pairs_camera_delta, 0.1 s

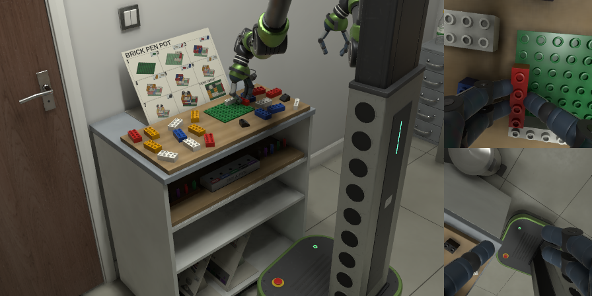R 445 -385 2026, 4 86 51, 98 7 -19, 46, tips 0 -32 145, 12 31 147, -12 31 147. L 82 -198 2038, 13 83 55, -76 44 -48, 9, tips 0 14 144, 12 -13 146, -12 -12 146. Base. Camera 930, -3 -86 -51

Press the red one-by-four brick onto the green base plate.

R: position x=+0 y=+0 z=+0 rotation rx=+0.0 ry=+0.0 rz=+0.0 grip=+1 thumb thumb_x=+0 thumb_y=+0 thumb_z=+0 index index_x=+0 index_y=+1 index_z=+0 middle middle_x=+0 middle_y=+1 middle_z=+0 | L: position x=+0 y=+3 z=+1 rotation rx=-0.1 ry=+0.0 rz=+0.0 grip=-9 thumb thumb_x=+0 thumb_y=-27 thumb_z=-15 index index_x=+0 index_y=+24 index_z=-13 middle middle_x=+0 middle_y=+26 middle_z=-14 | base forward=+0 left=+0 turn_left=+0.0
